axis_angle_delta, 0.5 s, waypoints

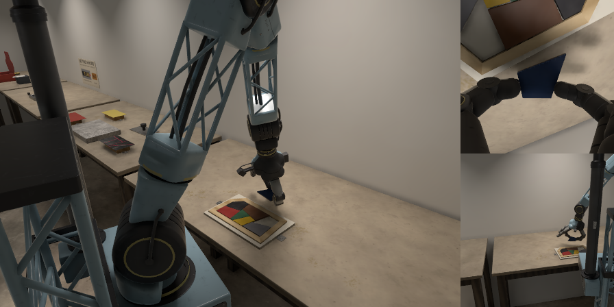R 516 235 73, 25 16 -96, 22 95 21, 43, tips 0 -34 158, 30 116 164, 0 32 160, -30 115 165. Base. Camera -39 -551 641, 42 82 -40, 88 -47 -3

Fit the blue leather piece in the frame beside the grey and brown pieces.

position: -4.2 -4.9 -3.7; rotation: -0.37 0.42 0.83 26.4; gripper: 2.8; thumb: 0.0 0.2 0.0; index: 0.0 0.1 -0.1; middle: 0.0 -0.3 -0.1; ring: 0.0 0.0 0.0
base: 0.0 0.0 0.0
